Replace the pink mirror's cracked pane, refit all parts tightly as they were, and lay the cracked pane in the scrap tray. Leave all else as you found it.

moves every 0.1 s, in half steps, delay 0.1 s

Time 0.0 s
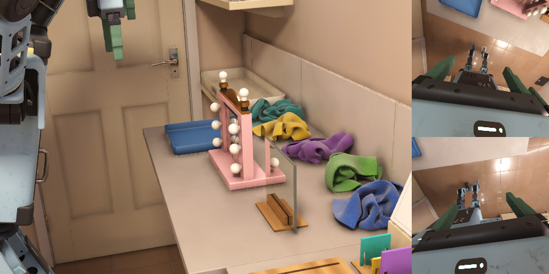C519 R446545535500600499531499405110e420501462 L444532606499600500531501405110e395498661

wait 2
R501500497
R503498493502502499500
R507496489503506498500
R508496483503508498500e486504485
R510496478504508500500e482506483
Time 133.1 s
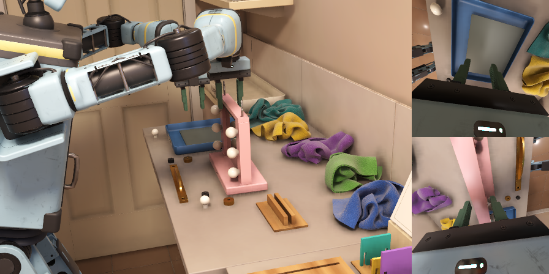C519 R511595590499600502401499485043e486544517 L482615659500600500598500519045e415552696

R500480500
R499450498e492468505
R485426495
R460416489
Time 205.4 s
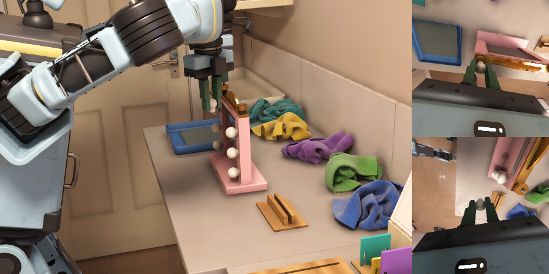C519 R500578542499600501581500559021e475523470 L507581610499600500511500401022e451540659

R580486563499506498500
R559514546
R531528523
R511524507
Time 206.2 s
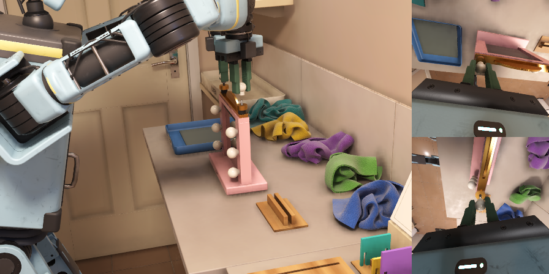C519 R517576556500600501583500555021e480524488 L507581610499600500511500401022e451540659

R500508500 L500506500
R499516503 L500512500
R500518504 L500516500
R501512502 L500518500
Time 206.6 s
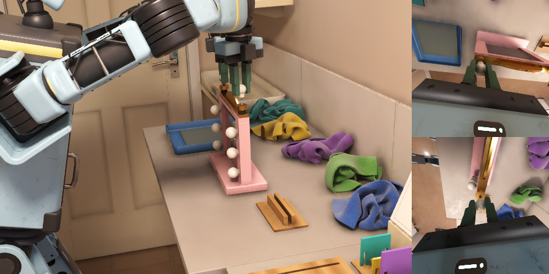C519 R516578556500600501583500555021e481525488 L507582610499600500511500401022e451541660

R501512502 L500524500500500500500
R503512501 L500528500
L500530500
hold
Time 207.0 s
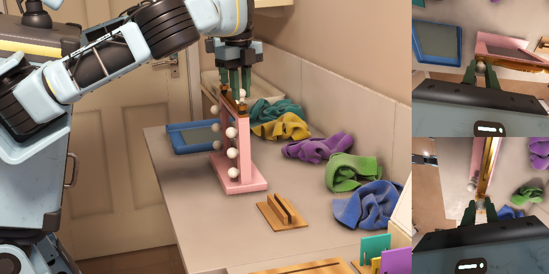C519 R516581556500600501583500555021e481526488 L507582610501600500511500401022e450541660

hold
hold
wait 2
R504496502
hold
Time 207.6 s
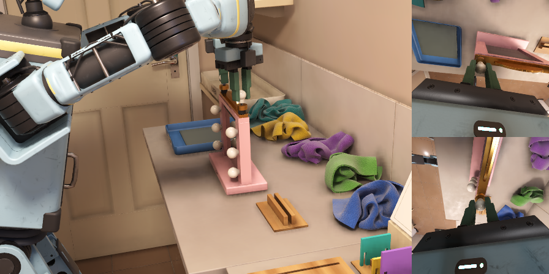C519 R516581556500600501583500555021e481526488 L507582610501600500511500401022e450541660

hold
hold
R503504501 L500520500
R503512501 L500512500
R503516501 L500502500
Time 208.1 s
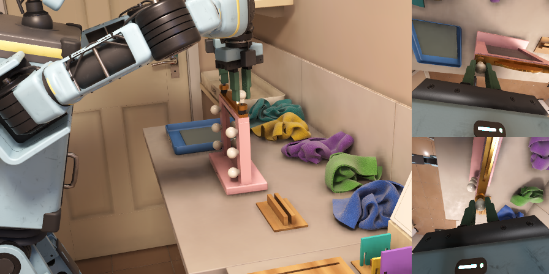C519 R517581556500600501583500555021e481526488 L507582610500600500511500401022e450541660

R503518501 L500494500
R503524501
R503530501 L502492499
hold
R504530502
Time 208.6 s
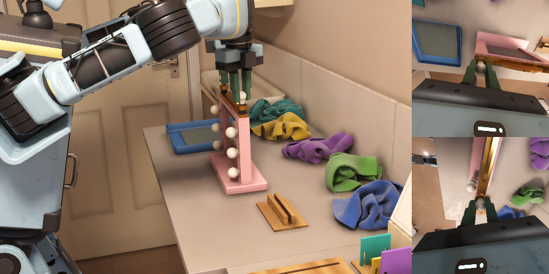C519 R517582556500600501583500555021e481527488 L507582610500600500511500401022e451541660

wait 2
R504520502
R504510502
R504502502
R504494502
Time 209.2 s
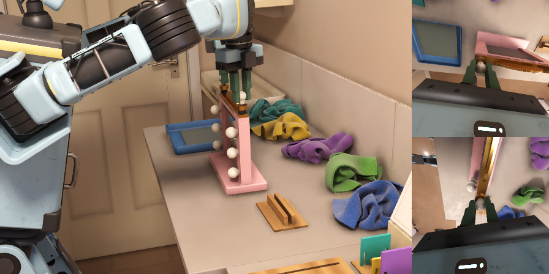C519 R517582556499600501583500555021e481527488 L507582610500600500510500401022e451541660

R501492502 L499492498
hold
hold
hold
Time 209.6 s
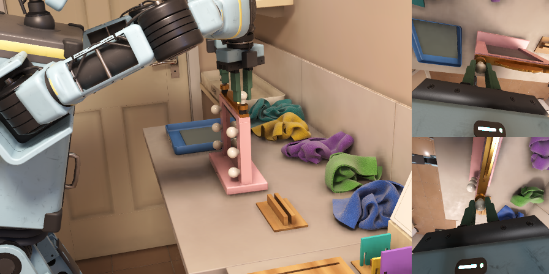C519 R517582556499600501583500555021e481527488 L507582610500600500511500401022e451541660

R499492503500500500521 L497494499500500500520
hold
R497496499500500500500
hold
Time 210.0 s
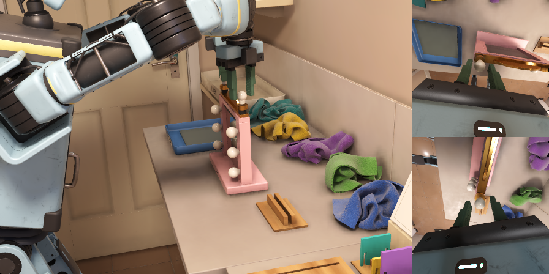C519 R517580556500600501583500556042e481526488 L507580610500600500511500401042e450540659

hold
hold
R500484500 L498484501
R496454498 L496454500
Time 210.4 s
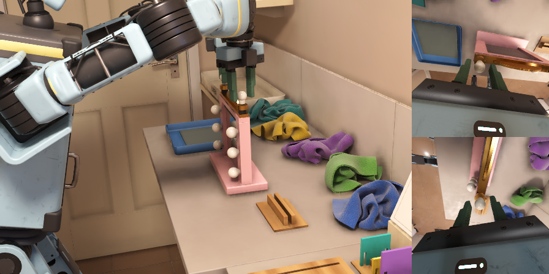C519 R517579556499600501583500555042e481526488 L507580610499600500511500401042e451540659

R482434483500500500522 L478434509500500500523e483460506
R458434460 L448434523e460448534
R436450443500500500534 L420448534500500500530e446454557
R421476431 L402476540
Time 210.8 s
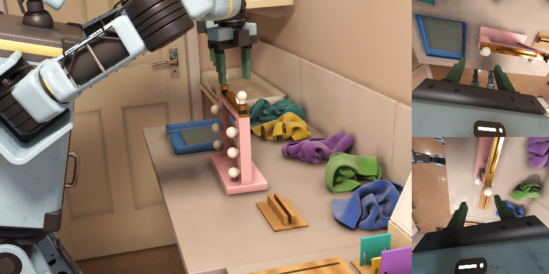C519 R511567550500600501583500556068e478521484 L499567613500600500511500401071e446532662

R421490427e462490413 L401492541
R425498429 L403498542
R435500442 L420498534
R451506455 L439506527
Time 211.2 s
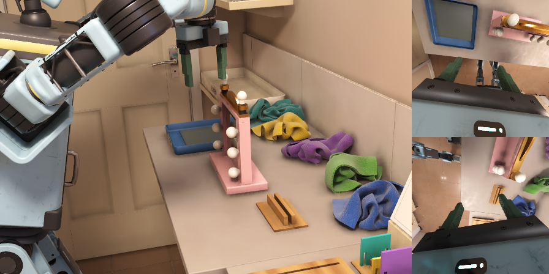C519 R494565535500600502583499556080e469518465 L478565622501600500511500401080e432529678

R472500475 L463502516
R489500490
hold
hold
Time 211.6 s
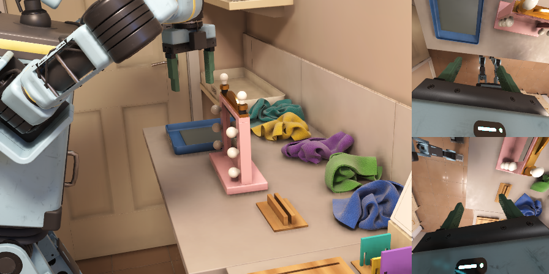C519 R488565531500600501583500556080e466520458 L472565625500600500511500401080e427531683

L500500500
hold
R500502500
R497504499
L500500500
hold
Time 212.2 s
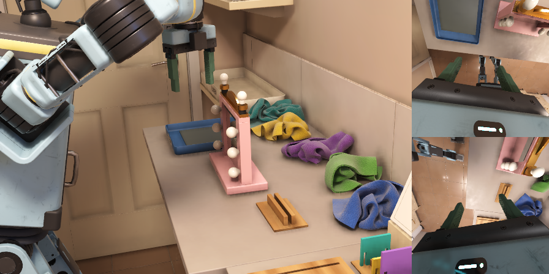C519 R488565531499600501583500556080e466520458 L472565625500600500511500401080e427531683

hold
hold
hold
hold
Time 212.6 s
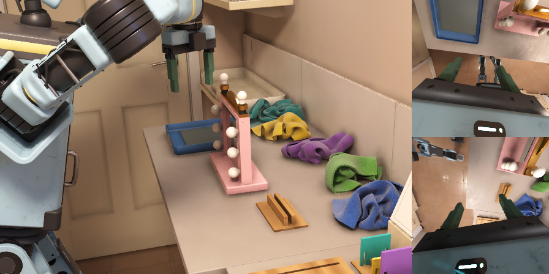C519 R488565531499600501583500556080e466520458 L471565625500600500511500401080e427531683

hold
hold
hold
hold
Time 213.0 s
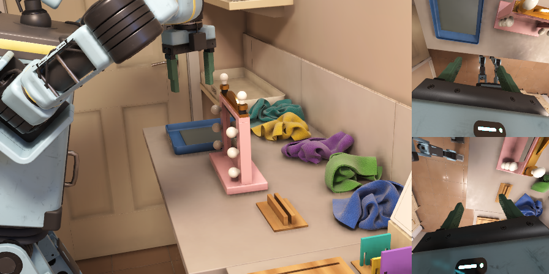C519 R488565531499600501583500556080e466520458 L471565625500600500511500401080e427531683

done
